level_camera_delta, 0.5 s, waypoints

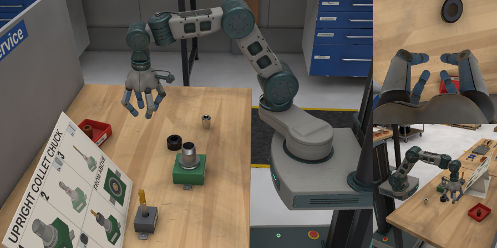R -177 734 1125, -5 100 1, -90 -4 -43, 45, tips 0 -32 157, 31 0 157, 0 32 157, -31 0 157. Base. Camera 834, -3 58 81, 100 5 0

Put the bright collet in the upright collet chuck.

R698509521498500495501t500501500i500500500m500500499r500500500 B500500500
